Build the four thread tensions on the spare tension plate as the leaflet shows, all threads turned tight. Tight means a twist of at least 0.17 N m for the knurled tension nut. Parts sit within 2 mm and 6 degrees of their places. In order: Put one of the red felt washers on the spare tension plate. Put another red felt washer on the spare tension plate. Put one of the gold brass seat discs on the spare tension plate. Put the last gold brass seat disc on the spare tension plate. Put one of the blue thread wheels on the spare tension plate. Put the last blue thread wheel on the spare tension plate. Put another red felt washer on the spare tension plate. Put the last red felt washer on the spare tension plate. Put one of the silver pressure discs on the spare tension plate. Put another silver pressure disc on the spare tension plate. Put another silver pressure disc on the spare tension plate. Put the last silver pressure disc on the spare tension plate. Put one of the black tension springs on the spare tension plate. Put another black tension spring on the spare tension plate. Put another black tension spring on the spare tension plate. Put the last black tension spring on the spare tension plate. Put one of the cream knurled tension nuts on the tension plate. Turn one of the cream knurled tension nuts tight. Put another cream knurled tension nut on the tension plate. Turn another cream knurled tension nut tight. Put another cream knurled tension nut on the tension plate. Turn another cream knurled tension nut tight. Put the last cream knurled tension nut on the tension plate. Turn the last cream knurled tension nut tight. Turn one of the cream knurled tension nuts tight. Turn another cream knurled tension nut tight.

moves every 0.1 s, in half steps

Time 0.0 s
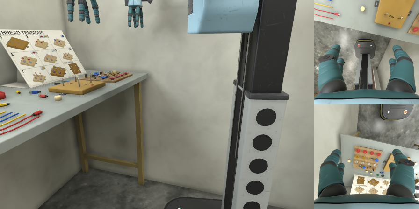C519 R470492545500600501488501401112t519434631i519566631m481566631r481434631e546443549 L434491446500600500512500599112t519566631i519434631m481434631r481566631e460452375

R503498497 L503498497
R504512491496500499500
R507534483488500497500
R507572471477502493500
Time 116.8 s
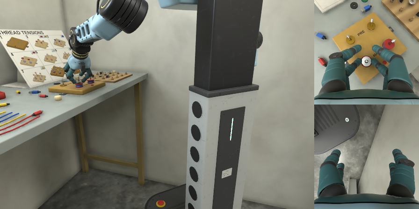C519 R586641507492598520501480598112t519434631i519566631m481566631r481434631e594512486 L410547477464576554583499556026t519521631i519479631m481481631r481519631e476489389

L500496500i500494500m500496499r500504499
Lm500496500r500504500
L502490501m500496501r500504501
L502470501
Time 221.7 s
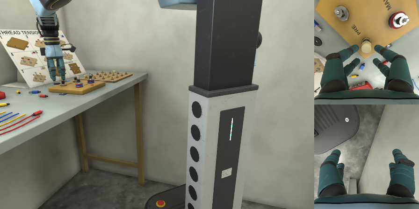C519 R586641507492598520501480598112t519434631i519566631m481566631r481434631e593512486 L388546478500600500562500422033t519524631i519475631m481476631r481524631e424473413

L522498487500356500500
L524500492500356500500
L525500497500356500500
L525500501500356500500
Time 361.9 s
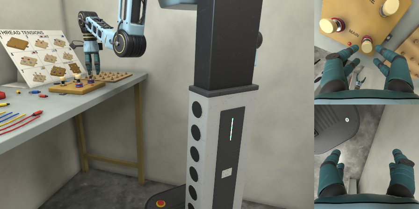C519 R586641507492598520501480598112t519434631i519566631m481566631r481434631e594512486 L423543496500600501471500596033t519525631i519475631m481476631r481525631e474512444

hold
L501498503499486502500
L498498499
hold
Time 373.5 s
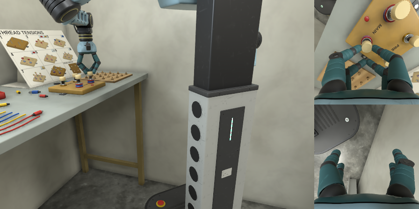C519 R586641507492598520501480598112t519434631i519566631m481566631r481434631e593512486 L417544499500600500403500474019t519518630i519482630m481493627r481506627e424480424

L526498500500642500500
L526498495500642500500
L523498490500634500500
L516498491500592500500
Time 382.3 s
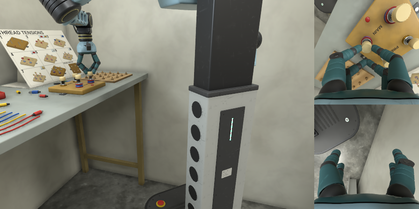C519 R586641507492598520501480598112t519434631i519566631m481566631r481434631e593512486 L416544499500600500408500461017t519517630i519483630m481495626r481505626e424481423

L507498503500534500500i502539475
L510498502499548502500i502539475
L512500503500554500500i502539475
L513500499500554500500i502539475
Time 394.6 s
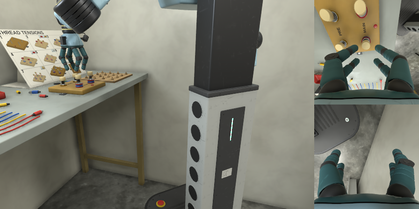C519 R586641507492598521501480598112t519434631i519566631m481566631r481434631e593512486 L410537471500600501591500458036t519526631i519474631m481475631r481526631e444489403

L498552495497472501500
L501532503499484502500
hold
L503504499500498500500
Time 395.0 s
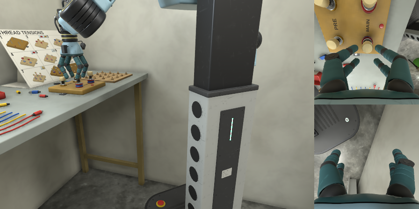C519 R586641507492598520501480598112t519434631i519566631m481566631r481434631e593512486 L410544470500600500595500470036t519526631i519474631m481475631r481526631e447491404

L503500499
hold
Lt499495500i500505500m500505500r500494500
L503498499t499489500i500511500m500511500r500489500
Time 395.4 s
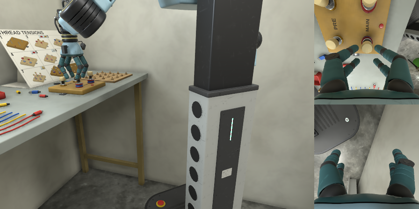C519 R586641507492598520501480598112t519434631i519566631m481566631r481434631e593512486 L410544470500600500595500470031t519523631i519476631m481477631r481523631e447491404

L503498497500502500500t500492500i500509500m500508500r500492500
Lt500494498i500511497m500510497r500490497
Lt500486494i500522490m500521490r500479490
L502500501500502500500t500478488i500536479m500532480r500467480
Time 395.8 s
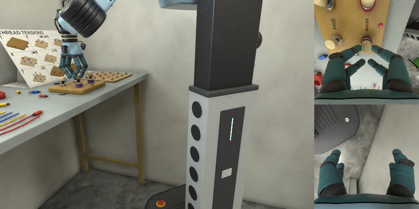C519 R586641507492598520501480598112t519434631i519566631m481566631r481434631e593512486 L410544470500600500595500469019t519517630i519482630m481494626r481506626e447491403

Lt500477488i500537477m500528482r500472481
L502498501t500475487i500539476m500525484r500475483
Lt500475488r500476484
Lm500524484
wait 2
L502498501500502500500
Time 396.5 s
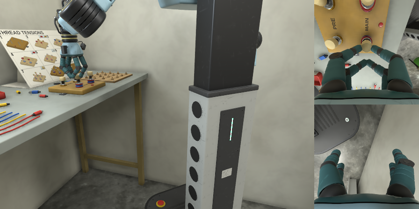C519 R586641507492598520501480598112t519434631i519566631m481566631r481434631e593512486 L410544469500600500595500469017t518516629i519483630m481495626r481505626e447491403

L502498501500506500500
L499498502500520500500
L499498504500534500500
L496498505500546500500
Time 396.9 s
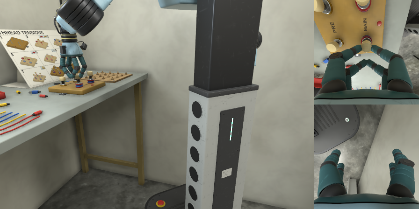C519 R586641507492598520501480598112t519434631i519566631m481566631r481434631e593512486 L409544470500600500590500456017t519516629i519483630m481495626r481505626e446490403

L496498505500552500500
L496498505500548500500
L497498503500540500500
L499498502500526500500
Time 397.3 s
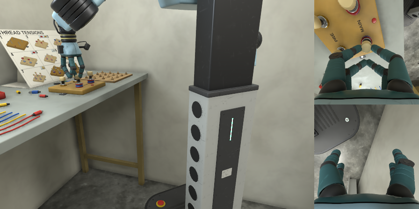C519 R586641507492598520501480598112t519434631i519566631m481566631r481434631e593512486 L408544471500600500575500434017t520516629i519483630m481495626r481505626e442487402

hold
L502498501
hold
hold
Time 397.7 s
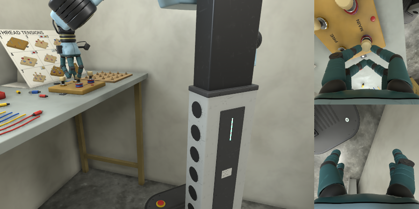C519 R586641507492598520501480598112t519434631i519566631m481566631r481434631e593512486 L408544470500600500573500432016t519516629i519483630m481495626r481505626e442486402

L505498504500504500500
L505498504500508500500
L502498505500518500500
L502498505500528500500
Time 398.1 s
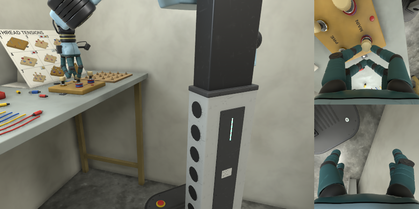C519 R586641507492598520501480598112t519434631i519566631m481566631r481434631e593512486 L407544471500600500569500427016t519516629i519483630m481495626r481505626e441486402

L502498507500538500500t500476489i501539475r500475483
L503498510501544498500
L503498510501542498500
L505498509500538500500
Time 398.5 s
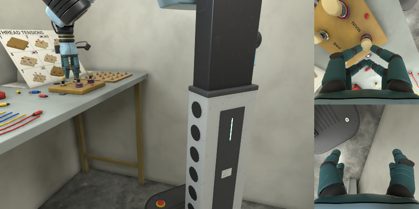C519 R586641507492598521501480598112t519434631i519566631m481566631r481434631e593512486 L406544471500600500549500413014t519515629i519484630m481495626r481505626e438483402

L510498508500526500500t500476488i500537477
hold
hold
hold
L513498505t500482492i500529484m500519489r500481488
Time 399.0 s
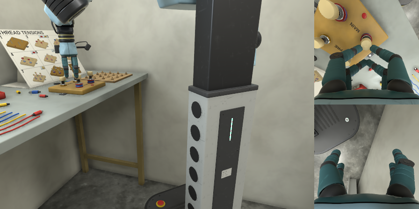C519 R586641507492598520501480598112t519434631i519566631m481566631r481434631e593512486 L405544471500600499543500409014t519514629i519484630m481495626r481505626e437482403

L513496505t500494498i500511496m500507497r500493497
Lt500501500i500499500m500499500r500501500
L513494505t500503500i500497500m500497500r500503500
L509494504t500504500i500497500m500496500r500504500
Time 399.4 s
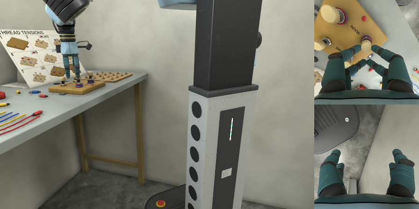C519 R586641507492598520501480598112t519434631i519566631m481566631r481434631e593512486 L407543472500600500542500409022t519518630i519480631m481493627r481508627e437482403

L504492501t500508500i500494499m500487502r500512502
L500484500t500509501i500493500m500486504r500514504
L498472499t500505501i500496500m500487503r500513503
L492458499500494500500m500492502r500508502
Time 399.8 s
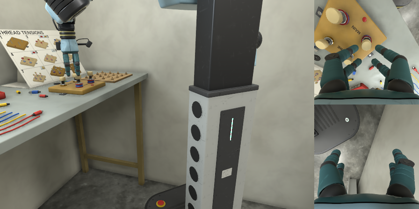C519 R586641507492598520501480598112t519434631i519566631m481566631r481434631e593512486 L407540472500600500542500409036t519526631i519474631m481479630r481521630e437481402

L483452500500488500500m500495501r500505501
L463456501500474500500m500497501
L445468502500462500500m500498501
L431490505500452500500
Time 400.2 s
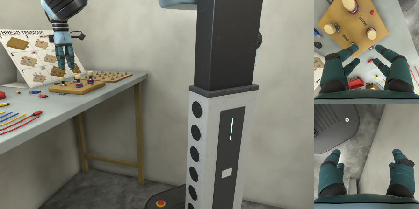C519 R586641507492598520501480598112t519434631i519566631m481566631r481434631e593512486 L400533472500600500556500417035t519526631i519474631m481475631r481525631e435481404

L430510509500446500500
L441530513500444500500
L457544517499444502500
L477550519501448503500
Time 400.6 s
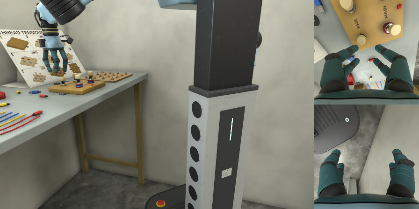C519 R586641507492598520501480598112t519434631i519566631m481566631r481434631e593512486 L389539475501600500581499441035t519526631i519474631m481475631r481525631e432483411

L495550519501456503500e504522523
L503544514501468503500
L503534508501482503500
hold
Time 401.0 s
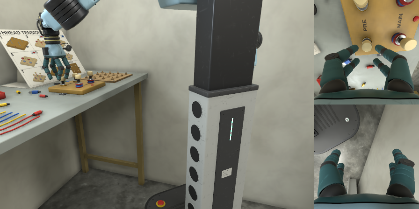C519 R586641507492598520501480598112t519434631i519566631m481566631r481434631e594512486 L389546477500600500590500456035t519526631i519474631m481475631r481525631e432486414

L504508501
hold
hold
L503498499
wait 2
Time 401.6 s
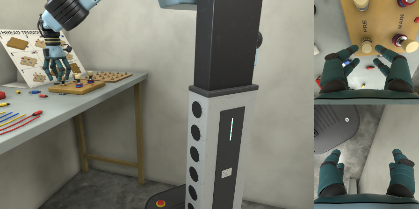C519 R586641507492598520501480598112t519434631i519566631m481566631r481434631e594512486 L389547477500600500590500457035t519526631i519474631m481475631r481525631e433486414

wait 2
L501498498t500488500i500511500m500511500r500490500
hold
Lt500497499i500504499m500505498r500496499
Lt500491495i500515494m500515493r500485494
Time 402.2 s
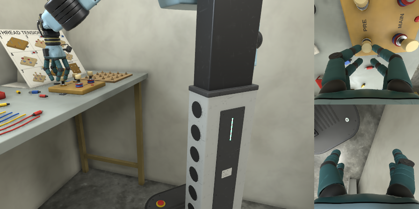C519 R586641507492598520501480598112t519434631i519566631m481566631r481434631e594512486 L389547477500600500590500457022t519519632i519481631m481483631r481517631e433486414

L500498500500502500500t499482491i500527486m500526486r500474487
Lt500476488i500536479m500533480r500467480
Lt500476488i500535479m500524485r500476484
Lt500474487i500537477m500524484r500475483
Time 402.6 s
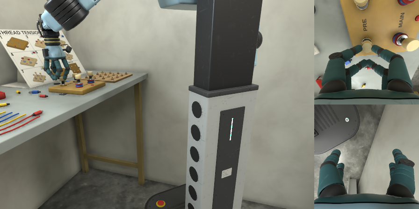C519 R586641507492598520501480598112t519434631i519566631m481566631r481434631e594512486 L389547477500600500590500456018t519517629i519484630m481496625r481505626e432486414

hold
Li500536478
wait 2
L502498501500502500500
L502498501500506500500
L499496502500520500500
L499496504500534500500
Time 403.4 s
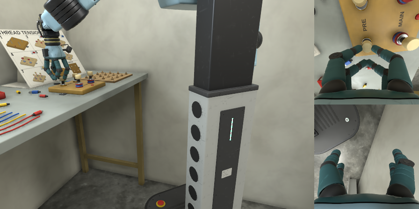C519 R586641507492598520501480598112t519434631i519566631m481566631r481434631e594512486 L389547477500600500588500452018t519517629i519483630m481495626r481505626e432486414

L496496505500546500500
L494496504500552500500
L496498505500552500500
L496498505500548500500
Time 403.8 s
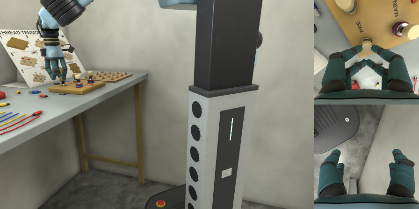C519 R586641507492598520501480598112t519434631i519566631m481566631r481434631e594512486 L388547478500600500570500429017t520517629i519484630m481495626r481505626e430483415

L499498504500532500500
hold
hold
hold
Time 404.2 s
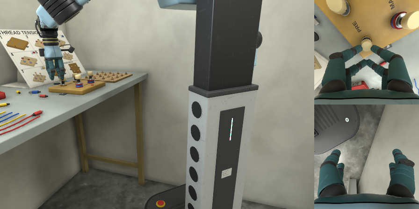C519 R586641507492598520501480598112t519434631i519566631m481566631r481434631e594512486 L387547478500600500560500420016t519516629i519484630m481495626r481505626e429482415

L507496505500506500500t500476489i500536477
L505496504500514500500
L504496506500522500500
L504498506501526498500
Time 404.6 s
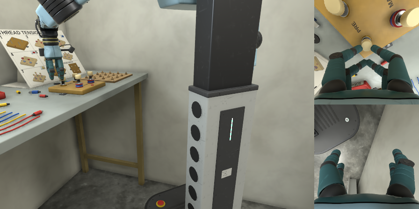C519 R586641507492598520501480598112t519434631i519566631m481566631r481434631e594512486 L386547478500600499554500416016t519516629i519484630m481495626r481505626e428482415

L506498507501522498500
hold
hold
hold
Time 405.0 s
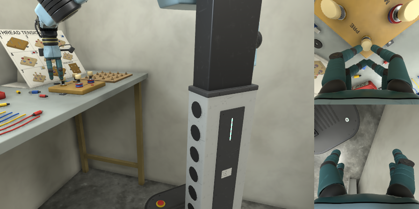C519 R586641507492598520501480598112t519434631i519566631m481566631r481434631e594512486 L386547479500600500547500411016t519516630i519484630m481495626r481505626e428481416

L509496504t499482492i500529485m500519489r500481489
Lt500494498i500511496m500507497r500493497
L509494504t500501500i500499500m500499500r500501500
Lt500503500i500497500m500497500r500503500
L506494500t500504500i500496500m500495500r500504500
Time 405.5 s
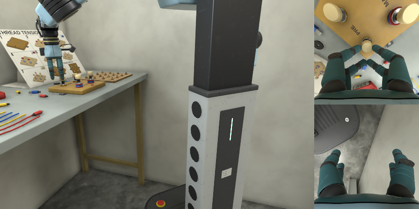C519 R586641507492598520501480598112t519434631i519566631m481566631r481434631e594512486 L387547479500600500546500411023t519520630i519481630m481493626r481508627e428481416

L503494499t500510500i500490500m500485502r500514502
Lt499510501m500483504r500516504
Lt499505501i500494501m500485504r500515503
Lm500491503
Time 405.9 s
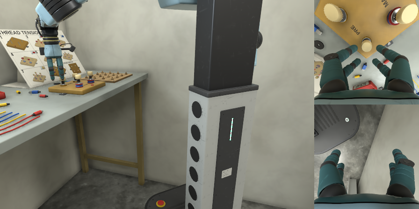C519 R586641507492598520501480598112t519434631i519566631m481566631r481434631e594512486 L387546479501600500546500411040t519529631i519472631m481476630r481524630e427481416

Lm500495501r500505501
Lm500497500r500503501
L504494500500498500500t500505500i500495500m500492500r500508501
L502474501500486500500t500515500i500485500m500484500r500516500
L504452506502468501500r500515500
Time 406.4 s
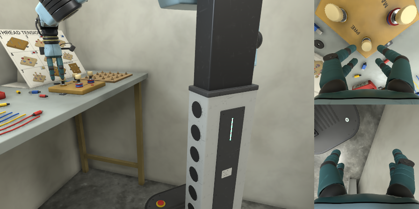C519 R586641507492598520501480598112t519434631i519566631m481566631r481434631e594512486 L387545479501600500548499412051t518534631i519467631m481467631r481533631e427480415

L520428521505440498500m500490500
L544418535510416491500
L573418550519402484500
L592424560527398481500
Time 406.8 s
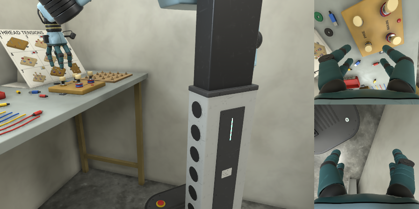C519 R586641507492598520501480598112t519434631i519566631m481566631r481434631e594512486 L393532485503600507581501441069t518543631i519457631m481458631r481543631e429483415

L604434563534396484500
L608442560539396488500
L602454551541394495500
L589462542539398500500
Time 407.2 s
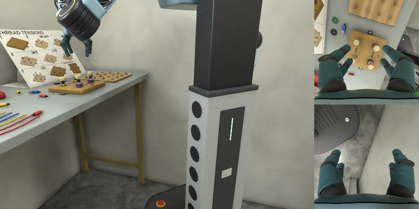C519 R586641507492598520501480598112t519434631i519566631m481566631r481434631e594512486 L410522495499595530600501501070t518543631i519457631m481458631r481543631e442495414

L571472532527416502500
L552478525518440503500
L530488516508466501500
hold
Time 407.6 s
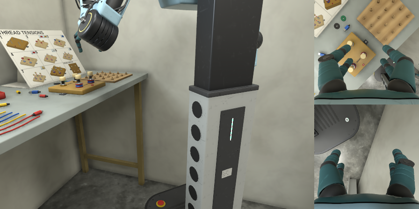C519 R586641507492598520501480598112t519434631i519566631m481566631r481434631e594512486 L420517500482591538591500542070t518543631i519457631m481458631r481543631e453502415

L504498501500496500500
hold
hold
hold
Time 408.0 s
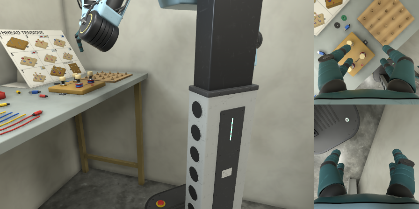C519 R586641507492598520501480598112t519434631i519566631m481566631r481434631e594512486 L420517501482591538590500544070t518543631i519457631m481458631r481543631e453502416

hold
hold
hold
hold
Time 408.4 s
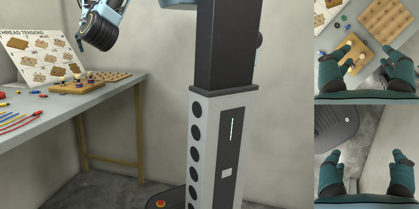C519 R586641507492598520501480598112t519434631i519566631m481566631r481434631e594512486 L420517501482591538590500543070t518543631i519457631m481458631r481543631e453502416

hold
hold
hold
hold
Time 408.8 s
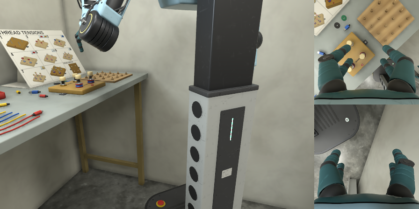C519 R586641507492598520501480598112t519434631i519566631m481566631r481434631e594512486 L420517501482591538590500543070t518543631i519457631m481458631r481543631e453502416

done
